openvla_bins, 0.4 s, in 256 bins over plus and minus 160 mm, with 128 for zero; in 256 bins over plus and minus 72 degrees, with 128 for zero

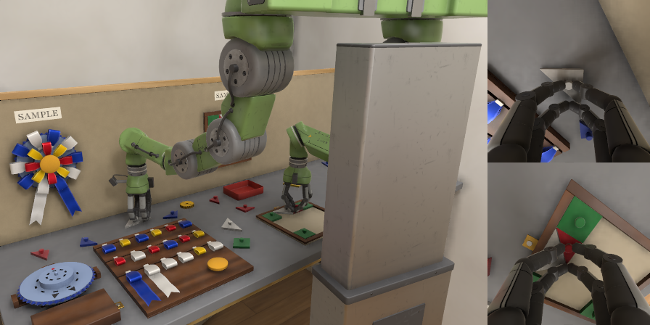R 180 152 1356, 0 95 31, 95 10 -29, 8, tips 18 -12 146, 18 12 146, -18 4 146, -18 -7 146. L -337 176 1290, -1 95 31, 0 -31 95, 8, tips 19 12 146, 18 -12 146, -18 -4 146, -18 6 146. Base. Camera 1452, 0 -95 -31

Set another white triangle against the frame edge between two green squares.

128 128 128 128 128 128 21 128 119 132 128 141 133 128 142 135 128 114 134 141 105 119 128 133 130 0 128 128 128 128 128 128 128 128 128 128 128 128 128 128 128
